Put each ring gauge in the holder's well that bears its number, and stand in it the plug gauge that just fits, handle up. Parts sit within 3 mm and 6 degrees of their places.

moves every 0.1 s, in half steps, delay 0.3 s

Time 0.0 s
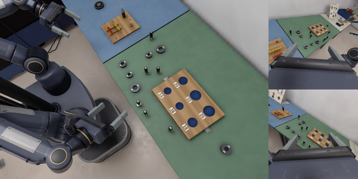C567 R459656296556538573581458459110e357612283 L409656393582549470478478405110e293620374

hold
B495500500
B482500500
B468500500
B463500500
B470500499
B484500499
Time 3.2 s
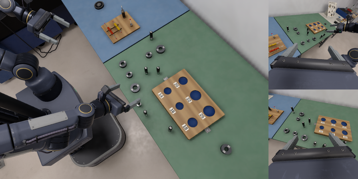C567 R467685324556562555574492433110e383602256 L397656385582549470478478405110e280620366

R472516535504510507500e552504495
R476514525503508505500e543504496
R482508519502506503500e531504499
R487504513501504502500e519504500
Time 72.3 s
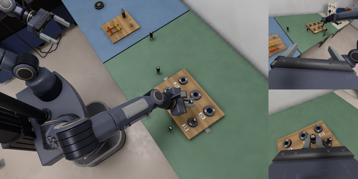C567 R541703312576564511514500401016e446620266 L397656385582549470478478405110e280620366

hold
hold
hold
hold
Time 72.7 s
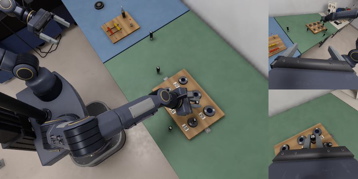C567 R544704311576564509511500401016e447622267 L397656385582549470478478405110e280620366

R497496499
R496496501
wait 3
R517500496
R538504492500502500500
R557510489500506500500
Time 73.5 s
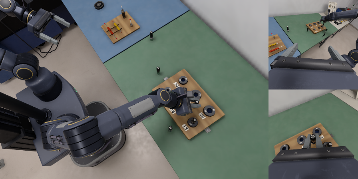C567 R543703312576564509512500401016e447622267 L397656385582549470478478405110e280620366

R566514488500508500500
R564520489500506500500
R552526492501504497500
R530526495
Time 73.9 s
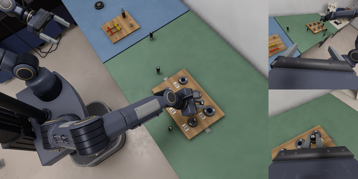C567 R551705310576565507510500400016e451626268 L397656385582549470478478405110e280620366

R511524498
R502518499500502500500
R498516501
R498514501500500500500
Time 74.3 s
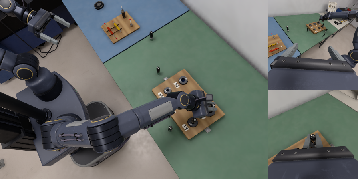C567 R562711309577564505506500400016e459634271 L397656385582549470478478405110e280620366

R497514499
R497514499
R497512499
R497506499
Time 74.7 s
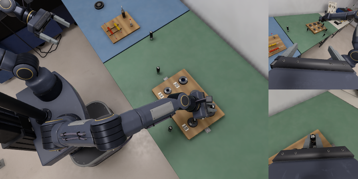C567 R563715309576564504506500400016e460636272 L397656385582549470478478405110e280620366

hold
hold
R499500498500500500515
hold
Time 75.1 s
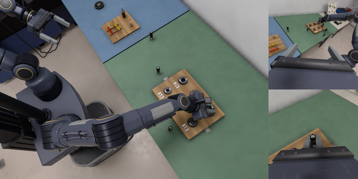C567 R562717309577564504506500400016e461637272 L397656385582549470478478405110e280620366

hold
hold
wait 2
R493486500
R486470500500498500500
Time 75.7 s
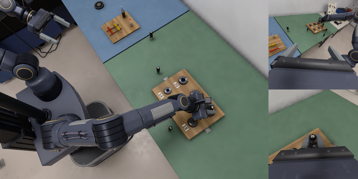C567 R562718309576564504506500400031e461637272 L397656385582549470478478405110e280620366

R474448500500494500508
R465432501500490500500
R454418506500486500500
R447416513500482500500
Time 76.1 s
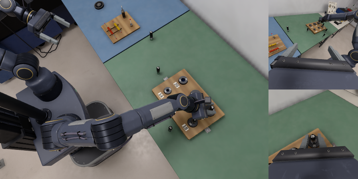C567 R561715309577564505506500400031e460635272 L397656385582549470478478405110e280620366

R443434523500480500500
R442462536500480500500
R434484553500476500500
R423494569501472502500
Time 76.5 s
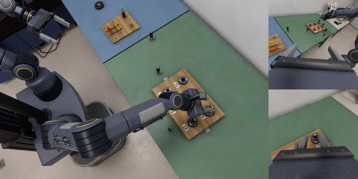C567 R551697311576564514518500402039e448623264 L397656385582549470478478405110e280620366

R418498575501470502500
R414498577500470500500
R413500578500468500500
R413502578500468500500
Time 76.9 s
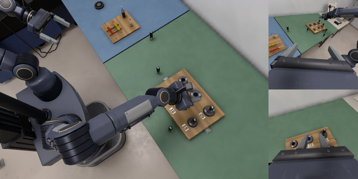C567 R537694323572564527535500407039e442618263 L397656385582549470478478405110e280620366

R414504577500470500500
R415510579500470500500
R421520580501472502500
R428532580501474502500e528516520
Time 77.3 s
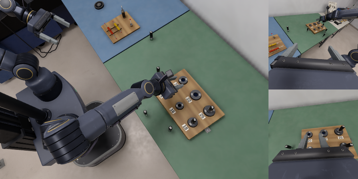C567 R521694337565564541554500416039e439615264 L397656385582549470478478405110e280620366

R443542570500480500500e541528519
R463552557500484500500e553542518
R481552544500488500500
R495542525
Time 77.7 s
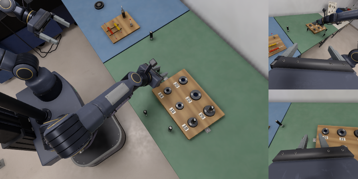C567 R504698355555564553570500428039e440616267 L397656385582549470478478405110e280620366

R500526512500496500500
hold
hold
R499498498
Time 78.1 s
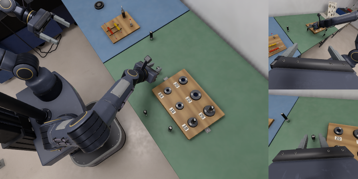C567 R500710365550564558576500435039e451625271 L397656385582549470478478405110e280620366

hold
R501508502
R504522507
R508534509
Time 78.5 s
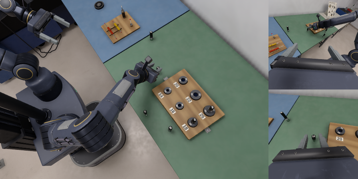C567 R500710365550565558576500435039e452625271 L397656385582549470478478405110e280620366

R509540511
R509536511
R508528509
R503516505502500499462
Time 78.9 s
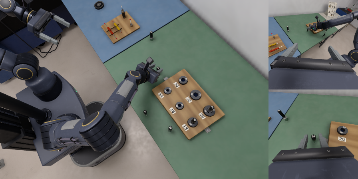C567 R502717367549565558576500435039e457632272 L397656385582549470478478405110e280620366

hold
R497502499500500500500
hold
R499498498
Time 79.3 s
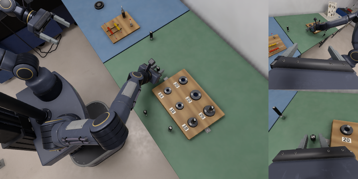C567 R503721368550564558576500435039e460636273 L397656385582549470478478405110e280620366

hold
hold
hold
hold
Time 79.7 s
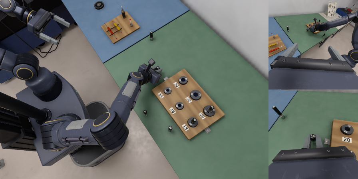C567 R503722368550564558576500435016e461637273 L397656385582549470478478405110e280620366

R499482498
R499464496500504500500
R502446489500512500500
R507440481500520500500
R511442466500526500500
R517452453500528500500
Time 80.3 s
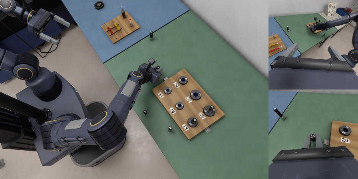C567 R503718368550564558576500434015e458633273 L397656385582549470478478405110e280620366

R521468444500528500500
R522482443500526500500
R518490450500520500500
R512496464500514500500
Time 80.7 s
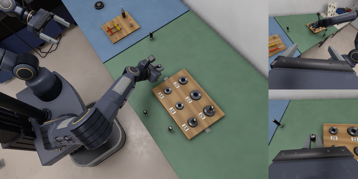C567 R506707361559564548563500422015e450624272 L397656385582549470478478405110e280620366

R504498481
hold
hold
hold
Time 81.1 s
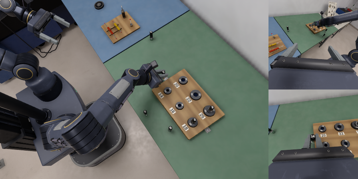C567 R510704351566564539550500414015e447621269 L397656385582549470478478405110e280620366

R506502480500504500500
R514506460500506500500
R519514445500508500500
R517526446500508500500
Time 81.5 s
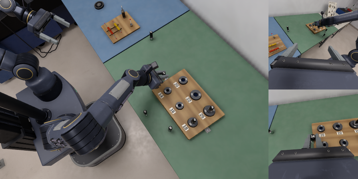C567 R510704350566564538550500413015e447621269 L397656385582549470478478405110e280620366

R513532461499508498500
R507532481
R499526496
R498520497
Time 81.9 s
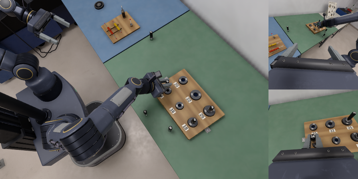C567 R514710339569564534544500410015e447622265 L397656385582549470478478405110e280620366

R497516499
R497514499
R497516499
R499514498
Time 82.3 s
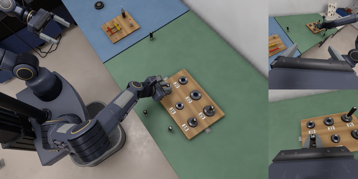C567 R514714338569564533544499410015e451625265 L397656385582549470478478405110e280620366

hold
hold
hold
R498500501500500500515
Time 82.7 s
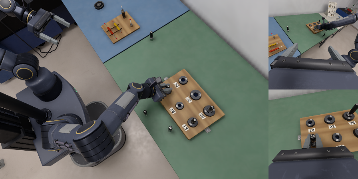C567 R514717338569564533544499410015e452627265 L397656385582549470478478405110e280620366

hold
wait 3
R499498498
R499486498
R499468498
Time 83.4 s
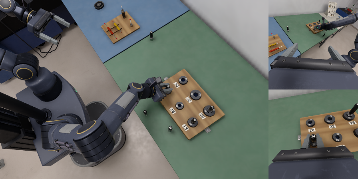C567 R514718339569564533544499410028e453628265 L397656385582549470478478405110e280620366

R498444501502500499508
R497420502
R494414509
R493416519
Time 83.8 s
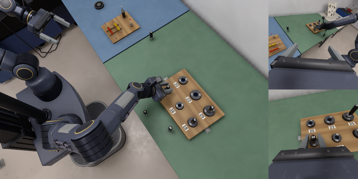C567 R514713338569564533544500410037e449624265 L397656385582549470478478405110e280620366

R488440536
R479468559
R471490581501500497500
R467498596e535522554
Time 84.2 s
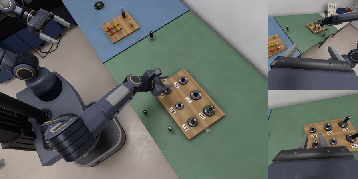C567 R514698341569564534544500410038e441616265 L397656385582549470478478405110e280620366

R464498602
R464498602502502499500
R462498606
R462500603501502497500
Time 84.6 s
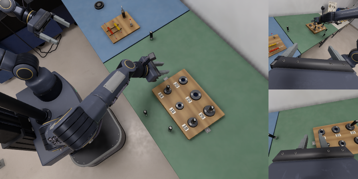C567 R508694357570563534544500410038e444618273 L397656385582549470478478405110e280620366

R462500603
R464502605501500497500
R467504603
R468510605503500498500
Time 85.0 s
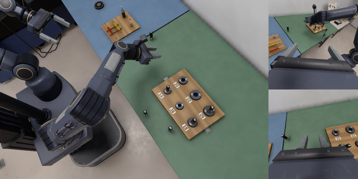C567 R501694379571562533543500410038e449623290 L397656385582549470478478405110e280620366

R472518600
R476528599501500497500
R486538588
R495548570
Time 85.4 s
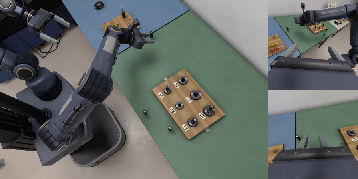C567 R494696402572561533542500409038e449631309 L397656385582549470478478405110e280620366

R505548547
R508542526
R508526509
R504510499502500499500
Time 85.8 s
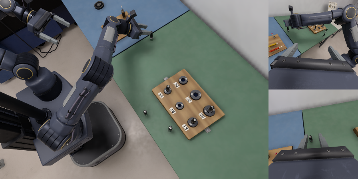C567 R491704420572561533542499409038e446643327 L397656385582549470478478405110e280620366

hold
R499498498
hold
R502506499
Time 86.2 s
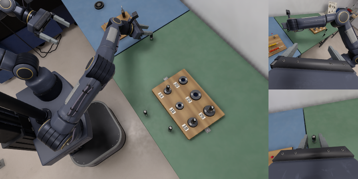C567 R492710424572560533542499409038e445648331 L397656385582549470478478405110e280620366

R508520502
R514534503
R515542505502498499500
R514538503
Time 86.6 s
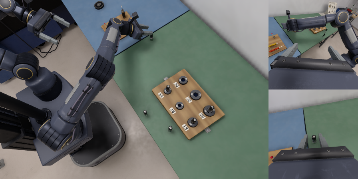C567 R493711425572560533542500409038e446648331 L397656385582549470478478405110e280620366

R511526502
R507514500500500500462
R502506499
hold
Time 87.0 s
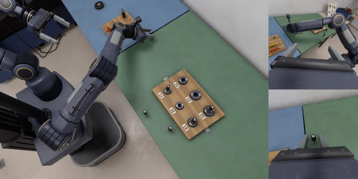C567 R496720426572560534543500410038e447654334 L397656385582549470478478405110e280620366

hold
hold
hold
hold
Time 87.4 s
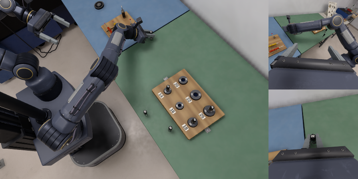C567 R496721426572560534543500410016e447656334 L397656385582549470478478405110e280620366

hold
hold
R501498497
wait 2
R501478494
R504456488
R514440470500502500500
R527438449
R538444427500502500500
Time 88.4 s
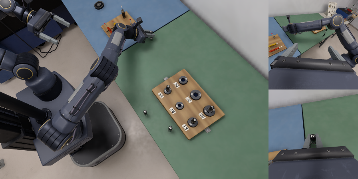C567 R497720426572560534543500410016e447655334 L397656385582549470478478405110e280620366

R546456413500504500500
R552466404
R554478403501504502500
R556484399500506500500
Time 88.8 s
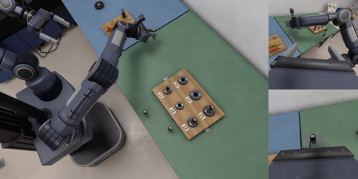C567 R502708417573560533542500409016e450645324 L397656385582549470478478405110e280620366

R553488401500506500500
R553492398
R555494397500504500500
R554498400500504500500e510488431
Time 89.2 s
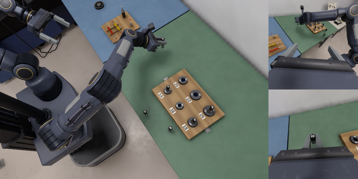C567 R514703394574560531538500408016e455636304 L397656385582549470478478405110e280620366

R554500400500506500500e508492432
R553500401
R551500402500504500500
R546502410500504500500
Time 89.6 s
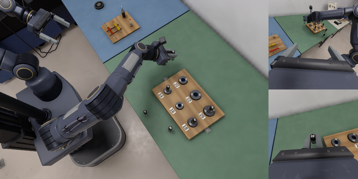C567 R526702372575560529536500407016e457632288 L397656385582549470478478405110e280620366

R541504423
R528504444500502500500
R520502458
R509498480
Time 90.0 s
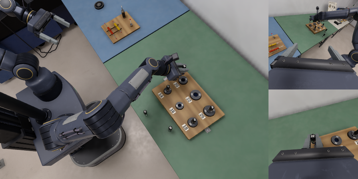C567 R537703353575560527533500406016e457631278 L397656385582549470478478405110e280620366

hold
R498498501
hold
R499498498
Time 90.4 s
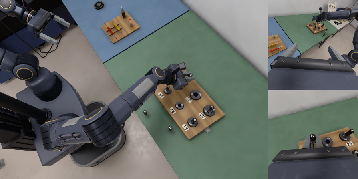C567 R541704346575560526532500405016e456630275 L397656385582549470478478405110e280620366

hold
R504500488
R514504470
R527510449
R534516435500502500500
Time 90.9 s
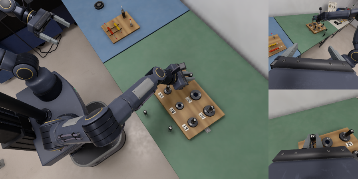C567 R541704346575560526532500405016e456631275 L397656385582549470478478405110e280620366

R530524440
R521530455
R511530476
R503524491
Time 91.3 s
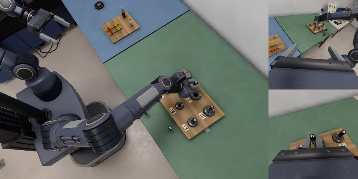C567 R547708333576560525532500405016e457632269 L397656385582549470478478405110e280620366

R499516498
R497516499
R497516499
R499516498
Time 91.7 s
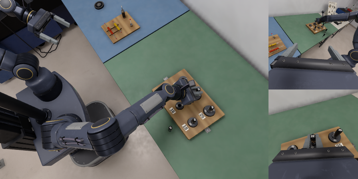C567 R549713330576560525532500405016e459635268 L397656385582549470478478405110e280620366

R497512499
hold
hold
hold
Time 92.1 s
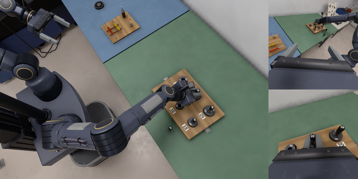C567 R549717330576560525532500405016e461637268 L397656385582549470478478405110e280620366

hold
hold
R497500502
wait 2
R497500499500500500500
hold
